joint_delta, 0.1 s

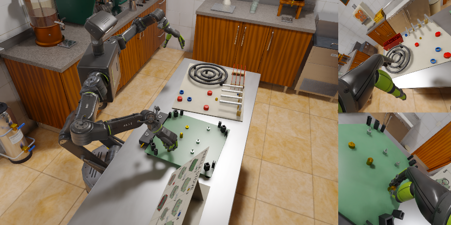R joints 105 89 -109 120 60 -60 51, 432 -411 952, 0 1 -100, 98 -21 0, 7, tips 15 33 124, 25 54 126, 6 56 126, -10 43 56, -22 42 51. L joints 103 64 -64 116 82 -98 49, 438 274 1168, 0 0 -100, -100 0 0, 96, tips 15 12 123, 21 -106 124, 4 -106 125, -13 -107 122, -28 -104 102. Torso joints 411. Base. Camera 426 -1293 1948, 0 76 -65, 100 3 3

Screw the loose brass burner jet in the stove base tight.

R545428441526422332815493t503517494i496487495m499487493r500500500l501500500 L495500506501499498500500 B500500500
